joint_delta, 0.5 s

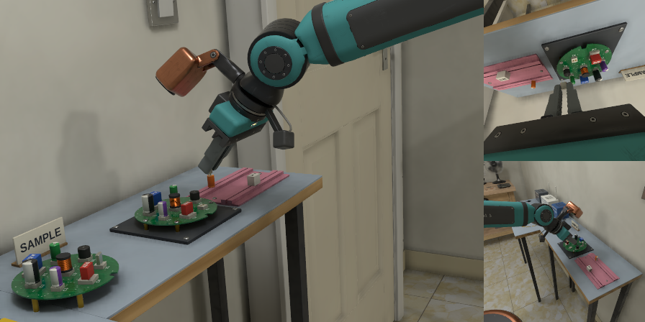R joints -5 -13 120 -12 34 18, 647 25 88, 63 -6 -77, 9 100 -1, 11. Camera 151 875 342, 44 -86 -25, -89 -44 -7

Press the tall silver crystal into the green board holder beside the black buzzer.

R463511518456480569489
